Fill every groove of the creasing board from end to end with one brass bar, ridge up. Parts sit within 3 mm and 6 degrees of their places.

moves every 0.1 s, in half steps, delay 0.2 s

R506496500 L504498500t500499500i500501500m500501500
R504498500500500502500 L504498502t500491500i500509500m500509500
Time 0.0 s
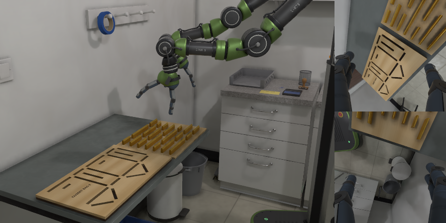C518 R513615714500600500400500507126t500425646i512574647m488574647e577529710 L485607605452588503588548494126t500575645i512426647m488426647e583544599

R502500500500500506500 L506498504500500502500t500488500i500512500m500512500
R494506500500500516500 L514496512500498504500t500489500i500511500m500511500
R484512500502500528500 L524496524500496508500t500489500i500511500m500511500
R490516500502500538500 L542496538500494512500t500489500i500511500m500511500
R506516500504500546500 L558494550502492516500t500489500i500511500m500511500
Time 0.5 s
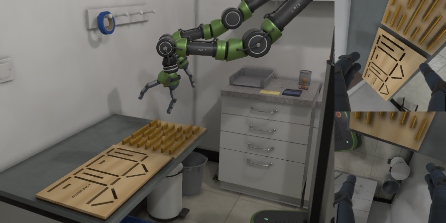C518 R511616714495600500400495507126t500425646i512574647m488574647e581534709 L486607606451587503587549495106t500563646i512439647m488439647e585547599

R540516498504500546500 L574494558502492516500t500489500i500511500m500511500
R584516496504500544500 L586494562502490516500t500489500i500511500m500511500
R630518492502500536500 L596496560502490514500t500489500i500511500m500511500
R670522488502500528500 L602498556504488510500t500489500i500511500m500511500
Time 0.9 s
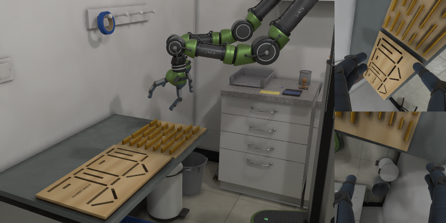C518 R512619714472596502404472506126t500425646i512574647m488574647e601553708 L494606614444583501583556499080t500549646i512452647m488452647e599556602

R696528486 L606498548504490508500t500489500i500512500m500512500
R708536486500500506500 L608500542504490506500t500488500i500512500m500512500
R710544486500500496500 L610502536504490504500t500488500i500512500m500512500
R708550486498500488500 L612502532504490502500t500487500i500513500m500513500
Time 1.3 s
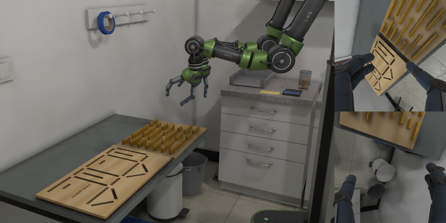C518 R538623712458591503409458506126t500425646i512574647m488574647e636567706 L510606623439580499580560504053t500536646i512466647m488466647e616563602

R706554486498500482500 L612504526504490500500t500487500i500513500m500513500
R704558486498500478500 L612504520502490500500t500495498i500504499m500504499
R702560486498500472500 L614506512502490498500t500485494i500512496m500512496
R702564486498500468500 L614506508502492496500t500495499i500504499m500504499
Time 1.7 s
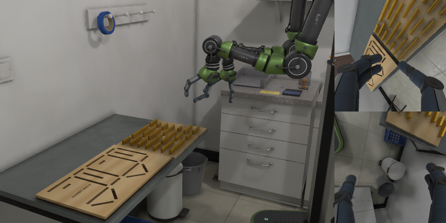C518 R572631710464593502407464506126t500425646i512574647m488574647e665568704 L528606628439579497578561510023t500520646i512480647m488480647e631568600

R700566486498500464500 L616506502502492494500t500488496i500510497m500510497
R700570486498500462500 L614508498500492494500t500504503i500498502m500498502
R696574486498500458500 L614508492498492492500t500497499i500504499m500504499
R694578486498500454500 L614508486498492492500t500507503i500496502m500496502
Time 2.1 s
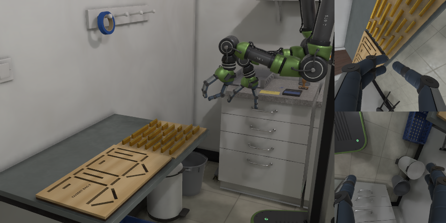C518 R604642708480598501402480507126t500425646i512574647m488574647e684564702 L546607629440580495579560515005t500510642i512488644m488488644e645569595

R684582488496500452500 L608506484498492492500
R670582490496500452500 L600508480498492492500
R644574490496500456500 L586506480496492492500
R612562492498500462500 L568506482
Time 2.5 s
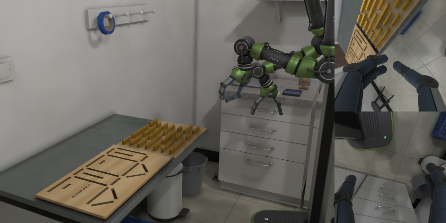C518 R636655706505600500400505507126t500425646i512574647m488574647e692561702 L565609627444582491580557518013t500516645i512485646m488485646e657568588

R578546494498500472500 L548504488498496494500
R546530498500500482500 L530502492
R524516498500500490500
R510506500
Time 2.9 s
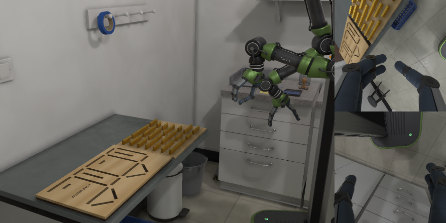C518 R654665704525597498403525506126t500425646i512574647m488574647e690562702 L575610625447584488582554519015t500517645i512484646m488484646e663567584

hold
hold
hold
B501502498
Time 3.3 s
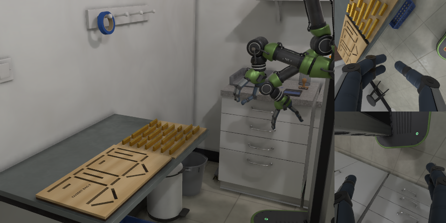C518 R656666704528596498404528506126t500425646i512574647m488574647e689562702 L577610624448584488582554519015t500517645i512484646m488484646e664567584

B505507492
B511514482
L498502496 B517522473
B522529464
B528536456
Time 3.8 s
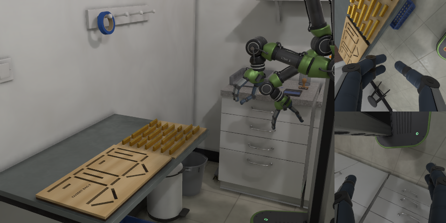C518 R655666702527596497404527510126t500425646i512574647m488574647e687562696 L573609625447584489583554516015t500517645i512484646m488484646e656567579

B533541449
B536545443
B539548438
B542551434
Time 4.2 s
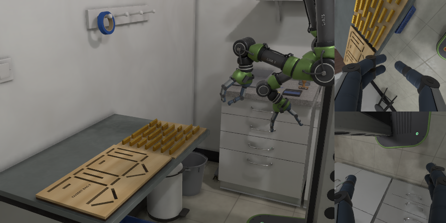C518 R648666688527596494407528523126t500425646i512574647m488574647e679562677 L557610622446584497584554505015t500517645i512484646m488484646e631567566

B544553432
B544554431
B544554431
B543553432
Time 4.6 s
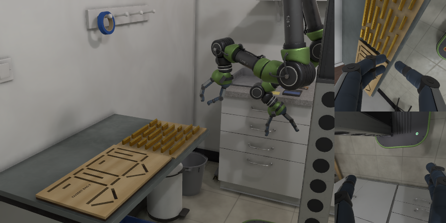C518 R636666671525596488413528541126t500425646i512574647m488574647e664562654 L533610625447584508584554488015t500517645i512484646m488484646e595567555

B541550435
B538547440
B535543446
B531538452
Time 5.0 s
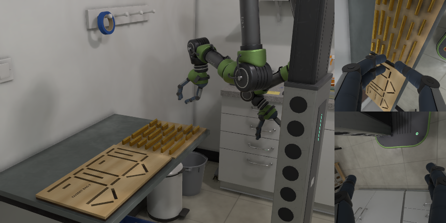C518 R621666657523596484423528558126t500425646i512574647m488574647e645562635 L510610632450585518580553472015t500517645i512484646m488484646e558567551

B526533459
B520526467
B514519476
B508512485
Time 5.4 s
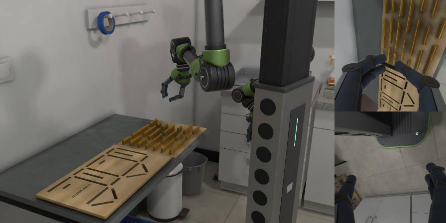C518 R608666649520596481432528567126t500425646i512574647m488574647e631562625 L495610641453585525575553461015t500517645i512484646m488484646e534567553

hold
hold
hold
hold
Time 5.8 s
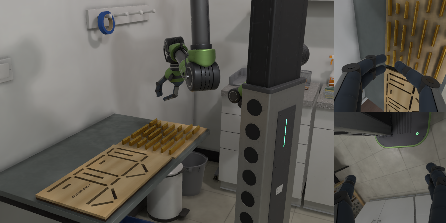C518 R605666647519596480434528570126t500425646i512574647m488574647e628562623 L492610643454585527574553458015t500517645i512484646m488484646e529567553

hold
hold
hold
hold
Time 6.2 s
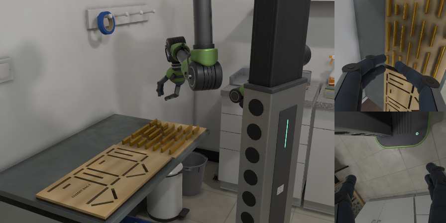C518 R606666648519596480434528570126t500425646i512574647m488574647e628562623 L493610643453584526573554458015t500517645i512484646m488484646e529567554

hold
hold
E498508
E495526
